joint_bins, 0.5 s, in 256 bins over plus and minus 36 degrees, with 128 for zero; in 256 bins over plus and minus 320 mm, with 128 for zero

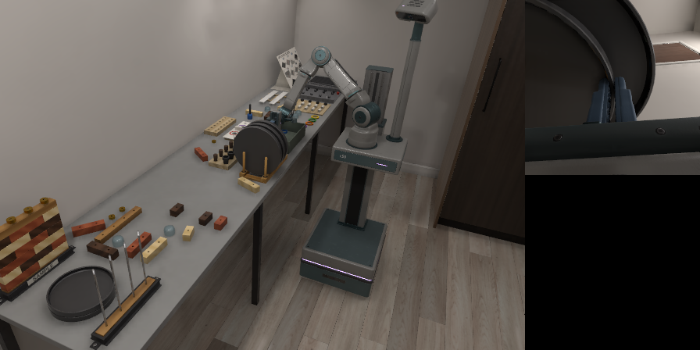R joints 110 47 33 120 86 66 -72, 335 -427 211, 100 -1 0, 0 0 100, 5. Torso joints 520. Base. Camera 2021 270 980, -80 -34 -50, -41 91 3

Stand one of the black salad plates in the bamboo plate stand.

128 127 127 128 127 129 129 0 128 128 128 128
